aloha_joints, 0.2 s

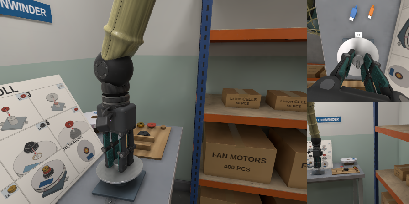R joints 143 -14 15 116 4 -25 90, 625 -13 74, -1 1 -100, 96 28 -1, 28. Torso joints 600. Base. Camera 275 220 347, 67 -69 -28, -72 -70 0
[2.488, -0.239, 0.268, 2.019, 0.077, -0.441, 1.579, 0.25, 0.600, 0.000, 0.000, 0.000]

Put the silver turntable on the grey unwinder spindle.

[2.478, -0.246, 0.263, 2.021, 0.078, -0.423, 1.578, 0.18, 0.600, 0.000, 0.000, 0.000]
